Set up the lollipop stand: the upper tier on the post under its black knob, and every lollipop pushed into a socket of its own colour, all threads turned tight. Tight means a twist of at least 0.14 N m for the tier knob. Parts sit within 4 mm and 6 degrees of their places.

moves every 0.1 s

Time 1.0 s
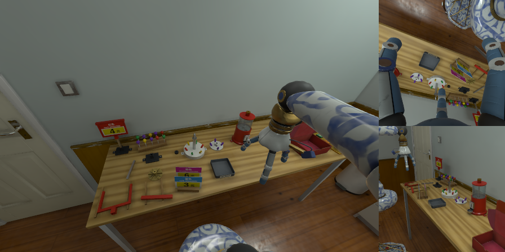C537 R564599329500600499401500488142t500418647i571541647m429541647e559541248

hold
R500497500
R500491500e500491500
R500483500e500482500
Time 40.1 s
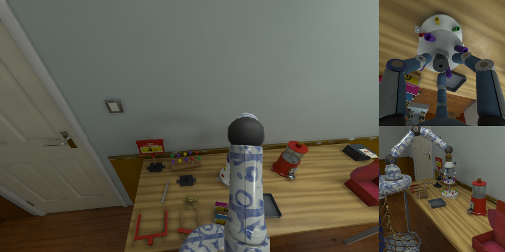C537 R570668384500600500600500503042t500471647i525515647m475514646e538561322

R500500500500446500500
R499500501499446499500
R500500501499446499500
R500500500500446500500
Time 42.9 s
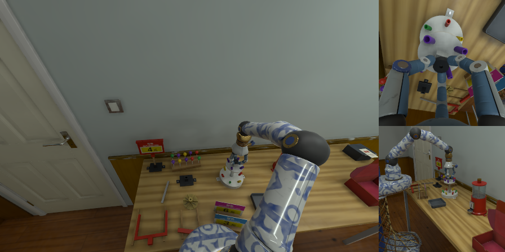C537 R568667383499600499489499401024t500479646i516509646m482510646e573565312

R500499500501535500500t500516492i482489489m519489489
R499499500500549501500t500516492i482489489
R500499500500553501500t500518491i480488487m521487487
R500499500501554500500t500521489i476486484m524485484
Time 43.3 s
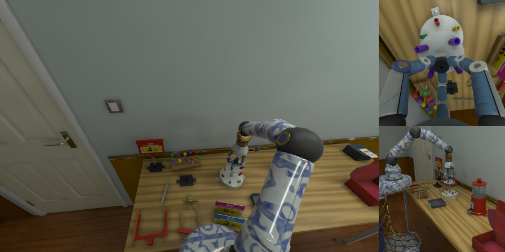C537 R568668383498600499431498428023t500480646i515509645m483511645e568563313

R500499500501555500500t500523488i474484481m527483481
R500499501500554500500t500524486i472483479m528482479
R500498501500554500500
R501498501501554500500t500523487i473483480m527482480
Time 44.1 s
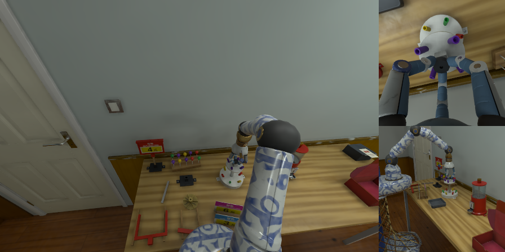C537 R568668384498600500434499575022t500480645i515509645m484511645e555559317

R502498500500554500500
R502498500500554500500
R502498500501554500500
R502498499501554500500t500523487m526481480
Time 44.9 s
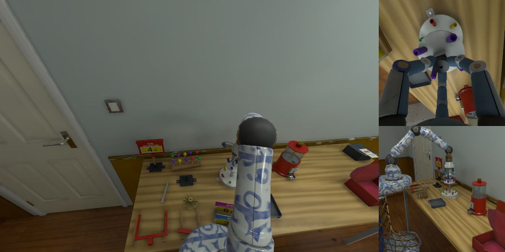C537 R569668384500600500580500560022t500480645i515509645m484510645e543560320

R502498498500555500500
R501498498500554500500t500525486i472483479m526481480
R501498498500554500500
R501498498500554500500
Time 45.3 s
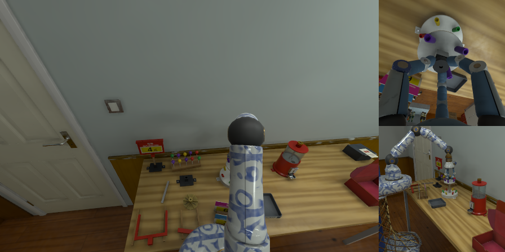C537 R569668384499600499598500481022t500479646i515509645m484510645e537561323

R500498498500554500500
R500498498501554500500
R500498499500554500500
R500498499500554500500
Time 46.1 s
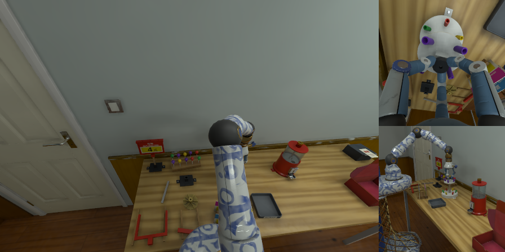C537 R569668383499600500473500404022t500480645i514509645m483509645e524566327

R500498500500524500500t500499500i500499500m501500500
R500498500500509500500i501500500m500501500
Rt500499500i501501500m499501500
Rt500499499i501501499m499500499
R500500500500500500500t500498500i501501499m499500499
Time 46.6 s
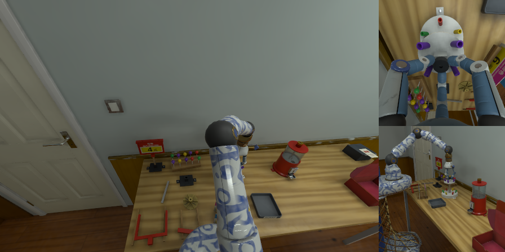C537 R569668384499600500453500412027t500477646i517511646m481511646e523567328

Rt500493500i507504500m495503499
Rt500494501i508504501m493503500
Rt500496501m495503501
R500499499500488500500
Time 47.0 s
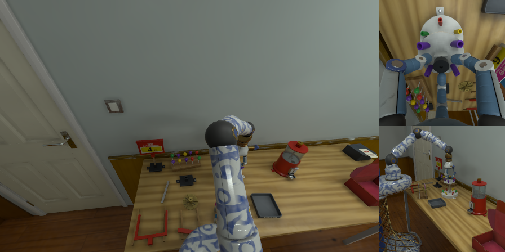C537 R569668384499600500453500412041t500471646i524514646m475514646e523567328

R501499499500467500500
R501500500500452499500
R501500500500447499500
R500500500500447500500
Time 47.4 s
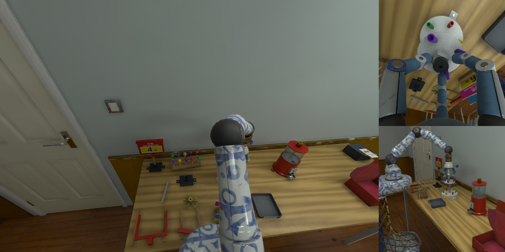C537 R570668383500600500514500401042t500471647i525515646m475515646e527564326

R500500500499447500500
R501499500500447500500
R501499500500447500500
R501499500500447499500
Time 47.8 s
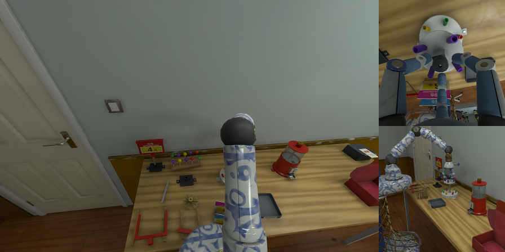C537 R570668383499600500581500442042t500471647i525515646m475515646e534562324

R500500501500447499500
R500500500499447500500
R500500500499447500500
R500500501500447500500
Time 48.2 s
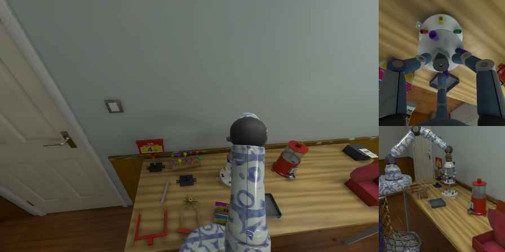C537 R569668384500600499598500519042t500471647i525515646m475515646e539560322

R500500501500447500500
R500499500499447500500
R500499500499447500500
R500500501500447500500
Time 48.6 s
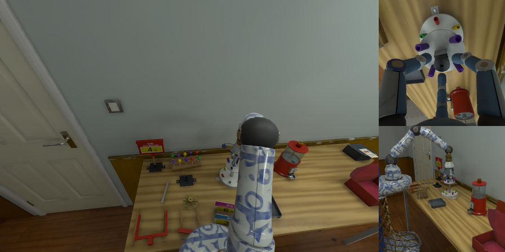C537 R569668384499600499554501584042t500471647i525515646m475515646e545559320

R500500501500447500500
R500500500500448499500
R499499500500448499500
R499499499499447500500
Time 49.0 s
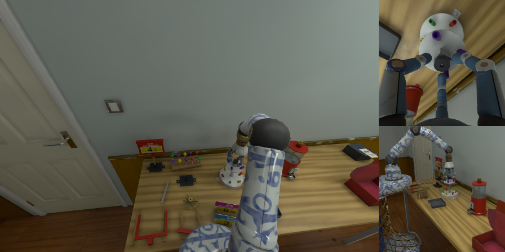C537 R569668384500600500477500597042t500471647i525515646m475515646e551559318

R499500499499447500500
R500501500499447500500
R499500500500447500500
R499500500500447500500
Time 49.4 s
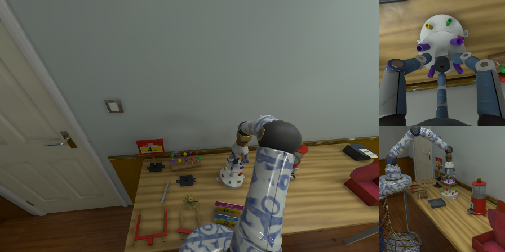C537 R569668384499600500413499550042t500471647i525515646m475515646e557560316

R499500499500447499500
R500500499500447499500
R500500499499447500500
R500500499499447500500t500501500
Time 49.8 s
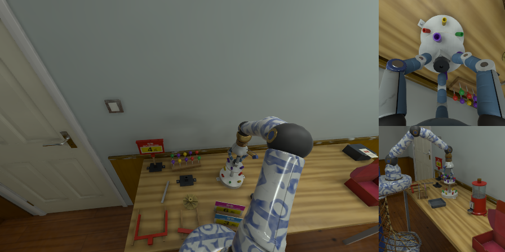C537 R568668384499600500404499471042t500471647i525515646m475515646e563561314

R500500500500447500500t500508497i491494497m510494497
R500500499500458500500t500502500i499499500m501499500
R500500499500477500500t500504501i496497501m503498501
R500500500500491500500m501499502
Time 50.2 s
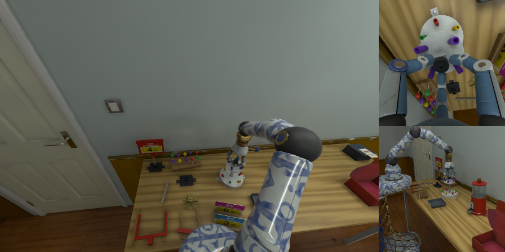C537 R568668383498600500437499422034t500475646i521512646m478513646e568563313

Rt500504501i497499501m503498501
Rt500505500i496498500m505497500
Rt500510496i489494495m512493495
Rt500518491i480488488m521488488
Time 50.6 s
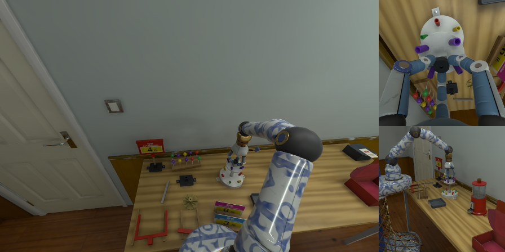C537 R568668383498600500439499421025t500478647i517510646m482510647e568563313

R500500500500512500500t500521489i477487485m524486484
R500499500500533500500t500522488i476486484m526485482
R500498500500547500500t500522488i474486483m526484482
R500498500500551500500t500524487i472485481m527483480
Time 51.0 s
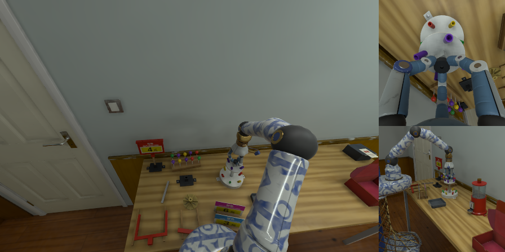C537 R568668383498600499412498453022t500480646i516509645m484510646e565562314

R500498500501552500500t500526484i469483477m531481476
R500498500501552500500t500529482i466482473m533479472
R500498500500552500500t500530481i464481471m535478470
R500498501500552500500m534476470
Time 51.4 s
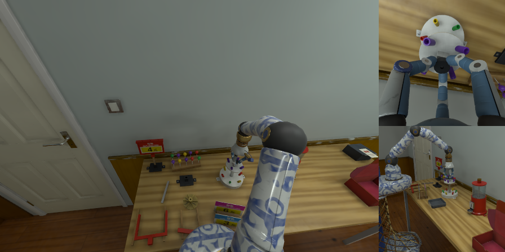C537 R569668384499600500405499530021t500481645i517507645m485512646e558560316

R500498501501552500500
R501498501501552500500
R501498501501552501500i462485471m532475471
R501498501501552500500
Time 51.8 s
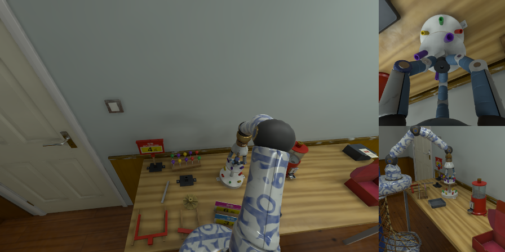C537 R569668384499600500454500589021t500481645i518506645m486512645e553559318

R501497501500552500500
R502498501500552500500
R502498500501552500500i462486470m531474470
R502497500501552500500
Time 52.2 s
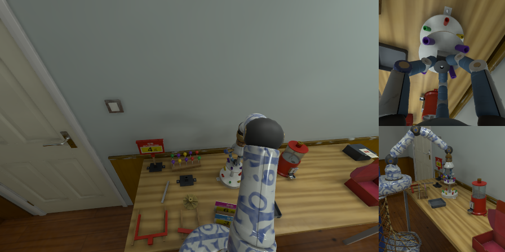C537 R569668384499600500531501595021t500481645i517507645m485511645e547560320

R502497500501552500500
R503498500501552500500
R503497499501552500500i462487471
R503497499500552500500
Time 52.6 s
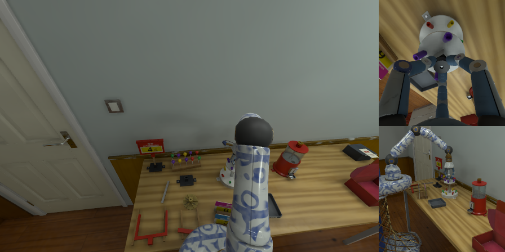C537 R569668384499600500590501544021t500481646i517507645m485510645e541560321

R502498499500552500500
R502497498500552500500
R502497498500552500500
R502498498500552500500
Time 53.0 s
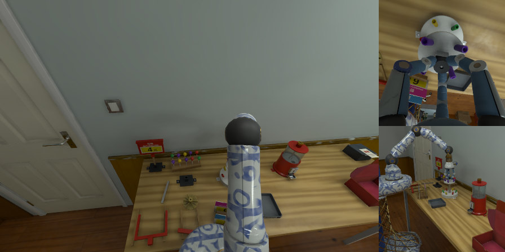C537 R569668384499600499595501467021t500481646i516508645m484510646e535562323

R502498498500552499500
R501497497500552500500m532474469
R501497497500552500500
R500498497500552500500
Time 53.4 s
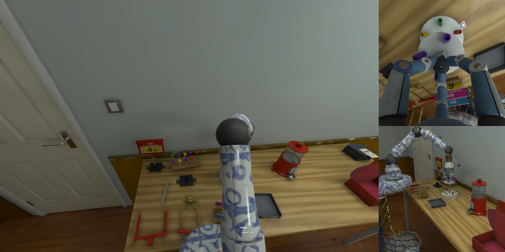C537 R569668384499600500543500410021t500481646i516508645m483510646e529564325

R500497498500552500500
R500497498500552500500i462488471
R500498498500540500500
R499497498500520500500t501529482i460494472m529468469
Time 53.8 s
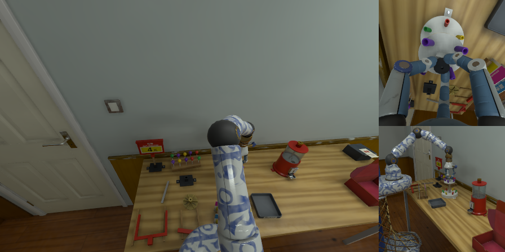C537 R569668384499600500474500403021t500482645i518501644m489516645e524567327

R500497498t501528482i459497472m526465469
Rt501528482i458499472m525463468
hold
R500497498499498500500t501515493i475497487m519479485
